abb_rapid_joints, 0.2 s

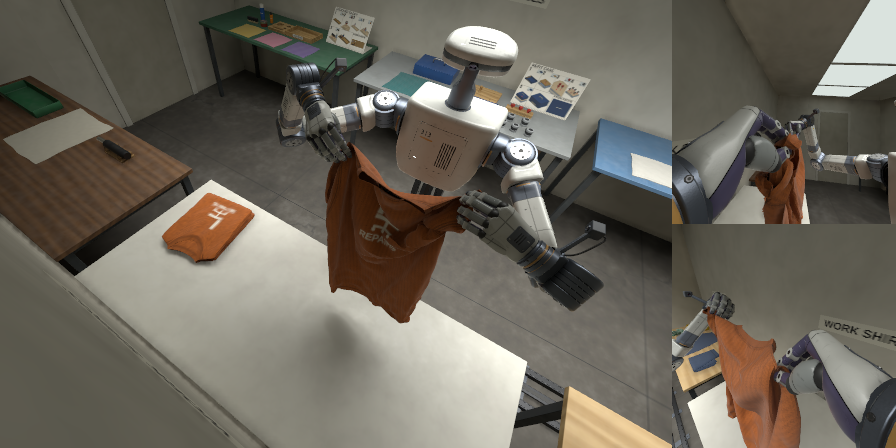R joints 67 47 -18 112 -84 78 -139, 481 -147 722, -3 69 -72, 86 38 34, 0, tips 16 40 124, 22 51 126, 5 49 126, -12 47 122, -28 49 110. L joints 63 36 -20 83 144 -78 -9, 490 160 753, -51 -80 -32, -40 55 -73, 0, tips 14 -44 122, 22 -57 126, 5 -58 126, -12 -49 121, -27 -51 109. Torso joints 923. Base. Camera 1016 132 1183, -56 -30 -77, -54 84 7
T_ROB_R: MoveAbsJ [67.3,47.3,-18.0,112.3,-84.2,77.9,-138.9], vmax, fine, tool0;
T_ROB_R: g_MoveTo 0.0;
T_ROB_R: Set_thumb [16.0,40.2,124.5];
T_ROB_R: Set_index [22.1,51.5,126.0];
T_ROB_R: Set_middle [5.3,49.1,126.0];
T_ROB_R: Set_ring [-12.4,47.3,122.0];
T_ROB_R: Set_little [-28.0,48.7,109.6];
T_ROB_L: MoveAbsJ [63.2,36.3,-20.1,83.0,144.2,-77.7,-9.0], vmax, fine, tool0;
T_ROB_L: g_MoveTo 0.0;
T_ROB_L: Set_thumb [14.2,-44.0,121.9];
T_ROB_L: Set_index [21.9,-57.2,126.4];
T_ROB_L: Set_middle [4.6,-57.6,126.5];
T_ROB_L: Set_ring [-12.4,-48.6,121.2];
T_ROB_L: Set_little [-27.0,-50.7,108.7];
Set_torso [923.2];
Set_base [0.0,0.0,0.0];

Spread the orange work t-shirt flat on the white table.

T_ROB_R: MoveAbsJ [69.7,47.7,-18.4,112.0,-85.6,78.9,-139.3], vmax, fine, tool0;
T_ROB_R: Set_thumb [20.8,79.1,101.9];
T_ROB_R: Set_index [18.8,27.8,113.7];
T_ROB_R: Set_middle [4.9,36.6,119.0];
T_ROB_R: Set_ring [-12.4,47.8,122.0];
T_ROB_R: Set_little [-27.5,49.1,109.5];
T_ROB_L: MoveAbsJ [61.5,36.4,-18.2,83.5,143.0,-78.1,-6.8], vmax, fine, tool0;
T_ROB_L: Set_thumb [19.5,-74.7,104.1];
T_ROB_L: Set_index [19.2,-32.7,115.0];
T_ROB_L: Set_middle [5.0,-44.3,119.7];
T_ROB_L: Set_ring [-12.4,-48.5,121.2];
T_ROB_L: Set_little [-27.1,-50.6,108.7];
